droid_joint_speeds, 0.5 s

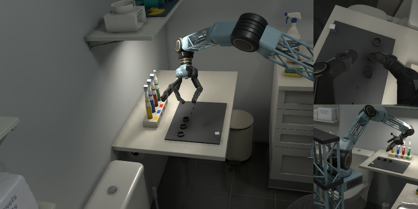R joints -25 57 -46 76 63 101 -64, 767 149 984, -35 57 -74, 82 56 4, 32, tips 0 -28 176, 30 124 157, 0 27 178, -30 124 157. Torso joints 472. Base. Camera 35 1268 1800, 55 -65 -52, -81 -58 -12

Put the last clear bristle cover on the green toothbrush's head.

[-0.16, 0.08, 0.17, -0.17, -0.71, 0.11, -0.82, 0.79, 0.000, 0.000, 0.000, 0.000, 0.000, 0.000, 0.000, 0.000, 0.000, 0.000, 0.000, 0.000, 0.000, 0.000, 0.000, 0.000]
